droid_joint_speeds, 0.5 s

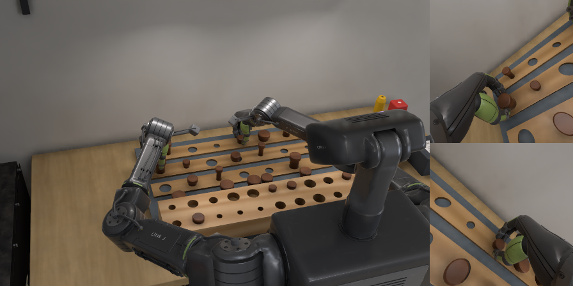R joints 81 -1 -81 29 -123 47 -149, 741 -30 44, 11 1 -99, 98 14 11, 22, tips 15 26 125, 24 63 125, 6 63 125, -10 40 66, -21 40 59. L joints 66 37 -54 75 46 -69 31, 660 260 68, 4 1 -100, -100 0 -4, 32, tips 15 -22 124, 24 -70 125, 6 -69 125, -10 -40 66, -22 -39 59. Torso joints 401. Base. Camera -486 434 1035, 75 -23 -61, -27 -96 3

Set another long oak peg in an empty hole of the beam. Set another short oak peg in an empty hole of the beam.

[0.07, 0.15, -0.01, 0.30, -0.02, 0.15, 0.13, 0.95, 0.003, 0.025, -0.007, -0.003, -0.013, -0.004, 0.000, -0.012, -0.006, 0.000, 0.000, -0.010, 0.003, 0.002, -0.008, 0.06, 0.01, 0.02, 0.08, 0.03, -0.11, 0.01, 0.84, 0.002, -0.024, -0.004, -0.002, 0.016, -0.004, 0.000, 0.014, -0.005, 0.000, -0.001, -0.010, 0.003, 0.000, -0.009, 0.000, 0.000, 0.000, 0.000]
